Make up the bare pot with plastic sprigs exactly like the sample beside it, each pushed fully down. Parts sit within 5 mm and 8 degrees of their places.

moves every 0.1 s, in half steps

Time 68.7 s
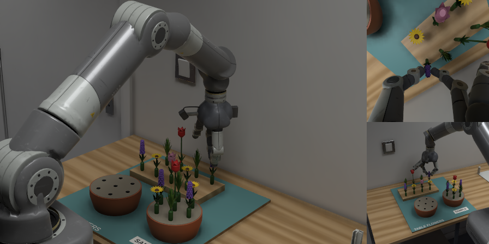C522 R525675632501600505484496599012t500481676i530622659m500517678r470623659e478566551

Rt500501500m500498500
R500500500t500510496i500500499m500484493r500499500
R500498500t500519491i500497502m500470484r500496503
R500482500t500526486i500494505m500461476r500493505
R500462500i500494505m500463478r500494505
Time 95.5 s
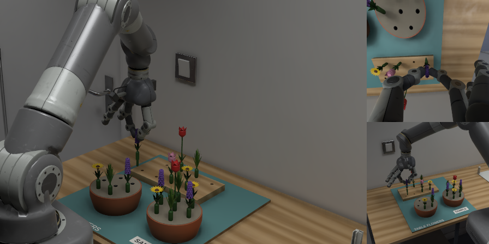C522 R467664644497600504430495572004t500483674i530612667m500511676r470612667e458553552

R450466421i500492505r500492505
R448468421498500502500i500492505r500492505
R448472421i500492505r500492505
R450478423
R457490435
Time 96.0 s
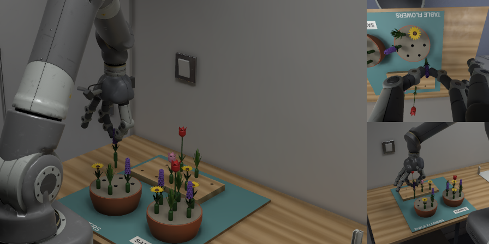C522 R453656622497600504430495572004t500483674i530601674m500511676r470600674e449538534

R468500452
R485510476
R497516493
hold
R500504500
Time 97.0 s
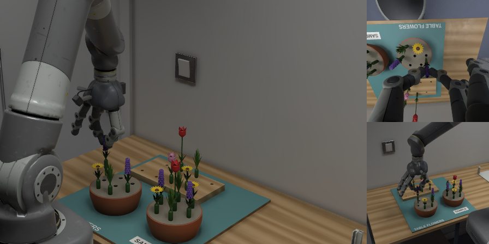C522 R449658616497600504430495572004t500483674i530599675m500511676r470599675e447535530

R495504495
R492510492502500500500
R494512492
R497512495
R500516500
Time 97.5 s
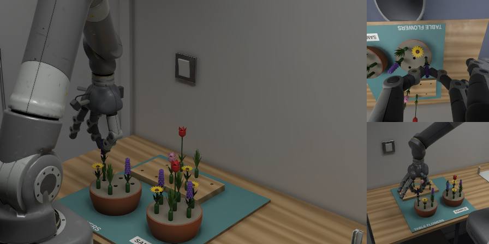C522 R447660615497600505430495572004t500483674i530599675m500511676r470599675e447535530

R500518500
R500512500
hold
hold
R500512500
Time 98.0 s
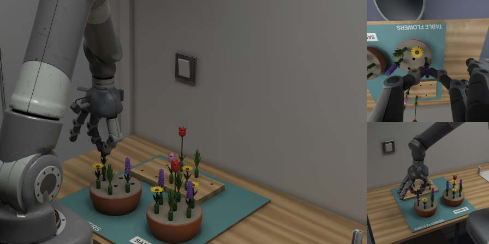C522 R447662615497600505430495572004t500483674i530599675m500511676r470599675e447536531

R500520498
R500524498
R500526498
R500526500
R500524500
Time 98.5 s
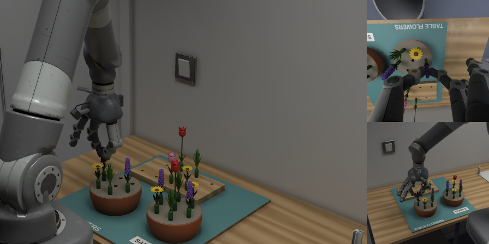C522 R447667615497600505430495572004t500484674i530599675m500511676r470599675e448537533

R502522498
R502520498
R500520498
R500520498
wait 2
R500510498t500512495m500481491
R500502498t500499500m500499500
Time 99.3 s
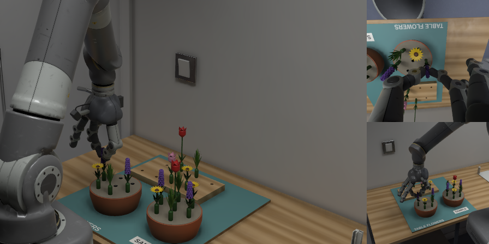C522 R447667615497600505430494572005t500484674i530599675m500512676r470599675e448537534

R500500500t500499500m500501500
R500498500t500498500m500502500
R502484500t500497500m500502500
R504464501500502500500t500492500i500507496m500509500r500507496
R517452506500510500500t500483501i500514491m500518501r500514491
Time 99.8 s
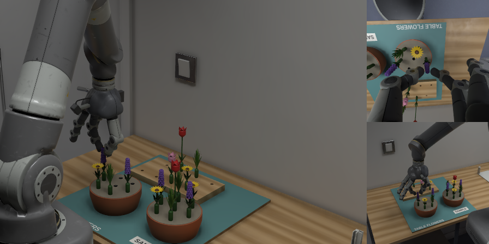C522 R448661615497600505431495573018t500477674i530603673m500519677r470603673e448536531

R536452514498518500500t500487501i500519487m500515501r500514491
R564464527498522500500t500492501r500514490
R584478535498526500500i500512491r500513490
R594486538498528500500i500507494r500510492
R596488540498528500500r500506495
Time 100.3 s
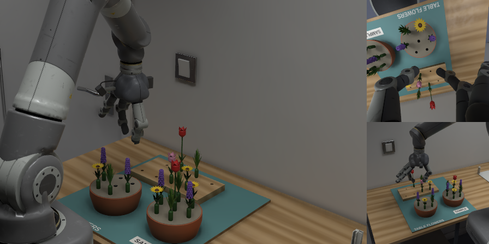C522 R468654623498600503450496587041t500467676i530622659m500531678r470623659e452538534

R596490540498526498500i500501499
R596492540498526498500r500501499
R594496538498528498500r500501499
R594500538500528500500i500504496
R594508540500528500500
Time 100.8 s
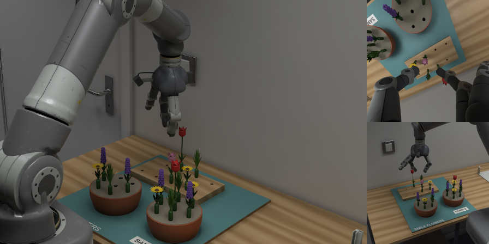C522 R495652634499600502475498597041t500467676i530622659m500531678r470625657e462549544

R592518537498526498500
R582536535498524498500i500504496
R567550529500524498500
R547556519500522498500
R524552510500516500500
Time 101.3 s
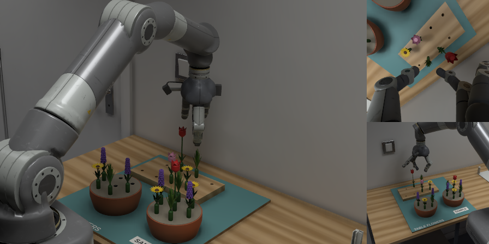C522 R513664641500600500497500600041t500467676i530621660m500531678r470625657e471565556

R509540504500510500500
R502528502500506498500
R498514502
R498504500
R500498500502500500500
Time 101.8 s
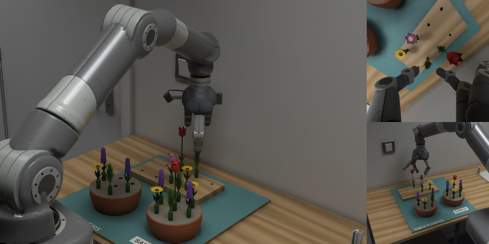C522 R514669642500600500501500600041t500467676i530621660m500531678r470625657e472569558

hold
hold
hold
R500526500t500504500i500503497m500496500
R500546500
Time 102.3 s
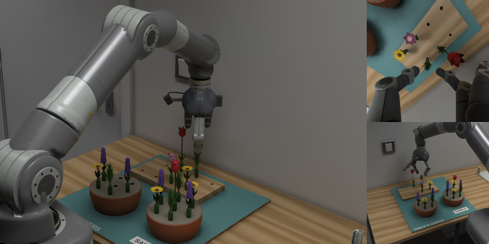C522 R513673642500600500501500600038t500468676i530621660m500530678r470625657e472569558

R500542502t500504500m500496500
R502520502t500504500m500496500
Rt500504500m500496500
Rt500504500m500496500
R500500500t500504500m500496500
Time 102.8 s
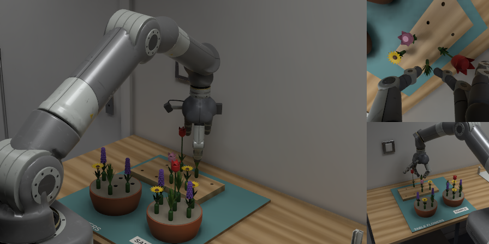C522 R514677642500600500501500600027t500474675i530620661m500524678r470625657e473572559

Rt500504500m500496500
Rt500504500m500496500
R500496500t500503499m500494498r500499501
R500482500t500512495i500501499m500479491r500495504
R500462500t500522491i500497502m500466483r500493506
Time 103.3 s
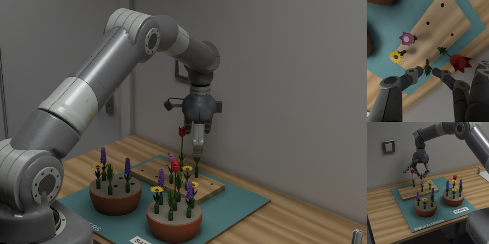C522 R514674642500600500501500600019t500477675i530619662m500520677r470622660e473571559

R498442498t500524489i500494505m500464481r500493506
R497430497t500525489i500494505m500465482r500492506
R489416495i500496503r500492506
R477410491i500496503m500466483r500492506
R459414481r500492505
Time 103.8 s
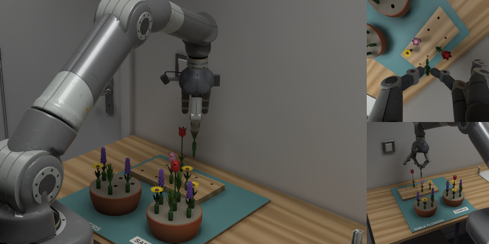C522 R510653641500600501501499600014t500480674i530610669m500517676r470611668e469562554

R443428473t500522490r500492505
R427452467
R416478463i500499501r500494503
R411502459
R411518459
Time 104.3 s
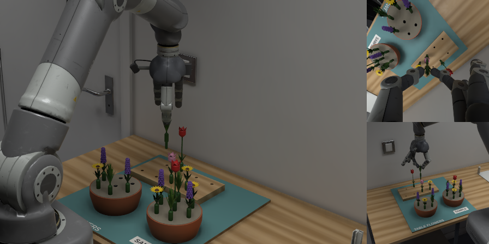C522 R491645632500600501501499600013t500480674i530608670m500517676r470601674e457546543

R411526459r500496502
R412528462
R414530462
R420530466r500497501
R434530473
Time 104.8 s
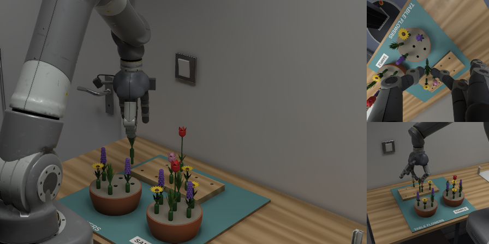C522 R465654621500600501501499600013t500480674i530608670m500517676r470596676e448538535

R453530479
R476526488
R495522495
R502512498
hold
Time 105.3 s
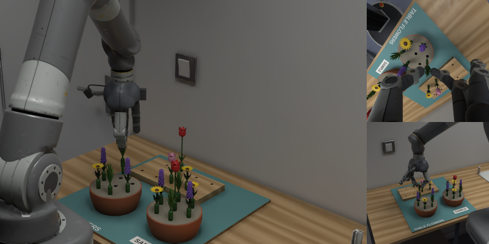C522 R461659619500600500501500600013t500480674i530608670m500517676r470595676e446538536

hold
hold
hold
R494506499
R488510497502500500500
R490512498
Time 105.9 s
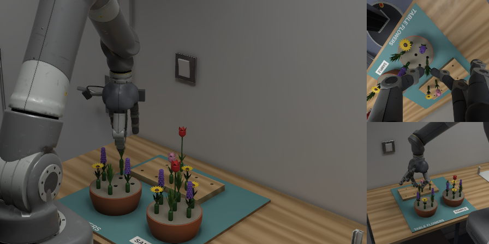C522 R459660618500600501501499600013t500480674i530608670m500517676r470595676e446538536

R498514500
R502518500
R500518500
R500510500
hold
